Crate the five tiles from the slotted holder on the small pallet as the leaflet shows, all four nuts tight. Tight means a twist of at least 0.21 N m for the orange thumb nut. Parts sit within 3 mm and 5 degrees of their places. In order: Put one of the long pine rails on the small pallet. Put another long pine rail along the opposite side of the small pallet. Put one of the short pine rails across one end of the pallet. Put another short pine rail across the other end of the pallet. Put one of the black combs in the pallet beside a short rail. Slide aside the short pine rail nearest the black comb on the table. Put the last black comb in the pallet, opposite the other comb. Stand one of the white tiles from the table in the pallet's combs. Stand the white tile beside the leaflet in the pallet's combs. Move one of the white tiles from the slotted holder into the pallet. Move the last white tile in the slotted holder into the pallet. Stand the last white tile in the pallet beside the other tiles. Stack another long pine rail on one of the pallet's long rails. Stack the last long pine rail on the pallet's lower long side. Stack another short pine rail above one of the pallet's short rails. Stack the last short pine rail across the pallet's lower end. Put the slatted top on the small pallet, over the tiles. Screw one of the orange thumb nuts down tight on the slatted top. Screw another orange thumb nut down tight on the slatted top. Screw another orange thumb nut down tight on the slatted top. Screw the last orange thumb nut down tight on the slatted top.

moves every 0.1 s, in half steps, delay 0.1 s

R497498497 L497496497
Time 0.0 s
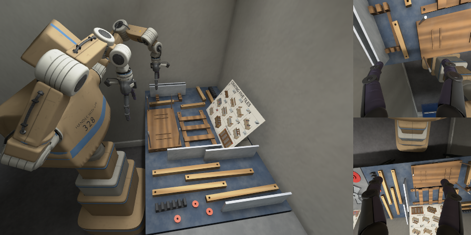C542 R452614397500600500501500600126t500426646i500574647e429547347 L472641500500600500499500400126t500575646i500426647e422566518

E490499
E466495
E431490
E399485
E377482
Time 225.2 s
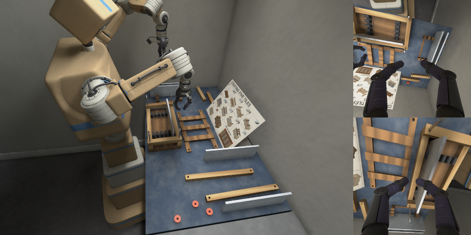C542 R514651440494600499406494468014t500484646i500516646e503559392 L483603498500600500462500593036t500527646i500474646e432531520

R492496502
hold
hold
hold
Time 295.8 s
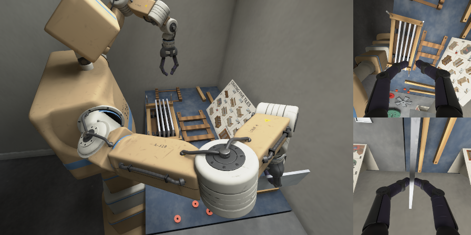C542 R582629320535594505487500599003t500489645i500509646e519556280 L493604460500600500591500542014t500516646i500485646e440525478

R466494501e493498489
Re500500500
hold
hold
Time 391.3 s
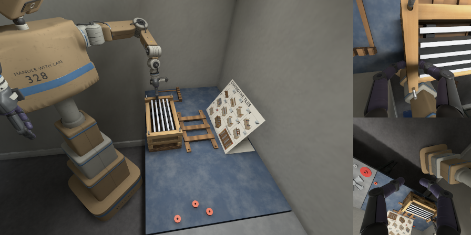C542 R391589336500600500437500578032t500475646i500524646e337517329 L471665487504598483516483403027t500522645i500479646e444567538

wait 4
L496498502
Lt500501499
hold
hold
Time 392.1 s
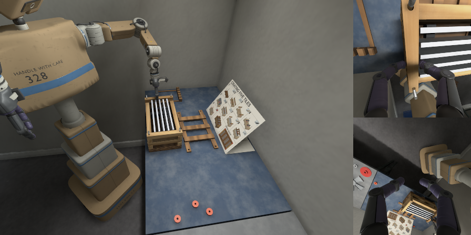C542 R391589336500600500437500578032t500475646i500524646e337517329 L471665487504598483516483403028t500523645i500479646e444567539

L496486500
L496472500t500499500
L496452500
L498438500t500500501i500499500
L498438500t500502501i500498500
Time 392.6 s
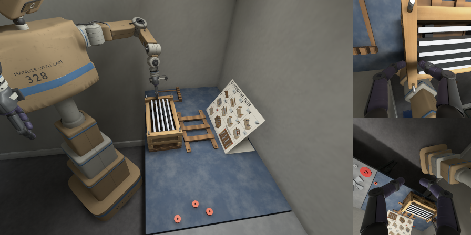C542 R391589336500600500437500578032t500475646i500524646e337517329 L470659488505598483516483403027t500522645i500479646e441566541

L498448500t500502501i500498501
L496468500
hold
L498496500500500500500
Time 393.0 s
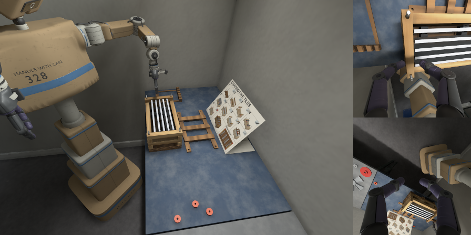C542 R391589336500600500437500578032t500475646i500524646e337517329 L470651488505598483516483403031t500524646i500477647e440565542

hold
B500501499
B502507495
B506519486
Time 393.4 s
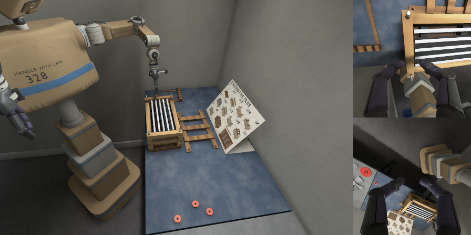C542 R391589336500600500437500578032t500475646i500524646e337517330 L471651488505598483516483403031t500524646i500476647e441565542

B510533475
B513545466
B516554459
B519561455
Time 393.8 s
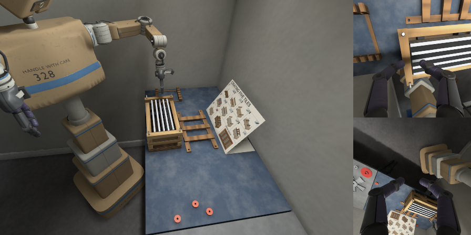C542 R395590342500600500443500582032t500475646i500524646e343517342 L487651486503598483509483402031t500524646i500477647e465565543

B519562454
B518557457
B516551461
B513541469
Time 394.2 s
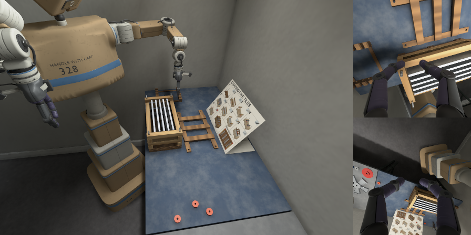C542 R405589351500600500454500589032t500475646i500524646e351517356 L514651483501598482496482402031t500524646i500477647e498565541

B509530478
B504515489
hold
hold
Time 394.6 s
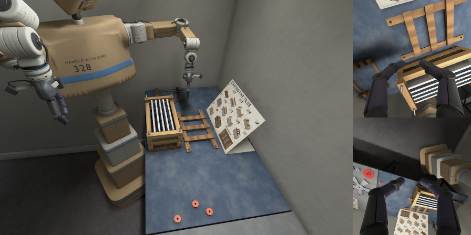C542 R409589353500600500459500591032t500475646i500524646e353517360 L525651479500598482491483402031t500524646i500477647e509565540

hold
hold
hold
hold
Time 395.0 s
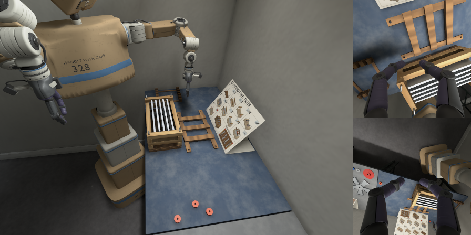C542 R408589353500600500459500591032t500475646i500524646e355517361 L524651479500598482491483402031t500524646i500477647e508565540

hold
hold
hold
hold
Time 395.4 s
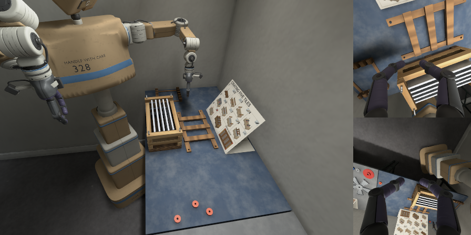C542 R408589353500600500459500591032t500475646i500524646e354517361 L524651479500598482491483402031t500524646i500477647e508565540

L508498476504496499500t500509500i500490500
L519498450508490501500
L532496417513482502500i500492500
L540496395514478501500
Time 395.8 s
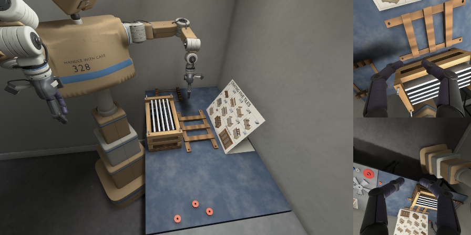C542 R408589354500600500459500591032t500475646i500524646e354517361 L527651473500599486496486401047t500532646i500469647e515564528

L545498386516476501500
L540504393514478501500e521488344
L528522418512482500500e507494367
L522542443508488499500e496512395
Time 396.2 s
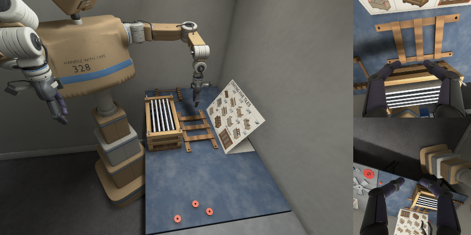C542 R408590353500600500459500591032t500475646i500524646e354517361 L536652451499600497512497401049t500533646i500467647e520562497

L511570472504494497500
L504590489
L500604500
L498596502
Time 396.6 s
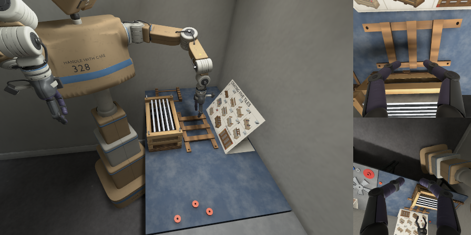C542 R408589353500600500459500591032t500475646i500524646e354517360 L538668445499600500516501401050t500533646i500467647e518571486

L496580503
L496558503
L497530505
hold
